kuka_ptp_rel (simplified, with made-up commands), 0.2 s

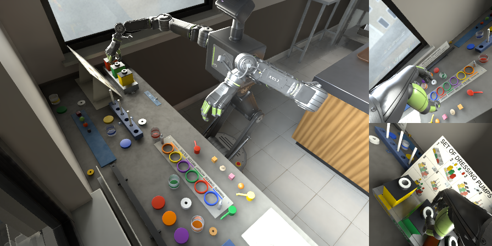R joints 98 73 -103 55 121 -60 -49, 518 -571 136, 0 -1 -100, 92 39 0, 14, tips 17 27 106, 17 67 108, 6 44 74, -10 40 65, -22 39 59. L joints 140 72 -106 113 93 -86 40, 425 327 348, -1 0 -100, -100 0 1, 58, tips 15 -11 124, 24 -83 125, 7 -83 125, -10 -40 66, -22 -39 60. Torso joints 456. Base. Camera 872 785 962, -38 -57 -73, -83 55 1

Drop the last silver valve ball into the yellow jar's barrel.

R: PTP_REL {A1 2.47, A2 0.42, A3 0.72, A4 1.21, A5 -2.30, A6 -2.19, A7 2.28}
R: GRIP(14.1)
R: SET_ring({ring_x 0.0, ring_y -0.1, ring_z 1.1})
L: GRIP(57.8)
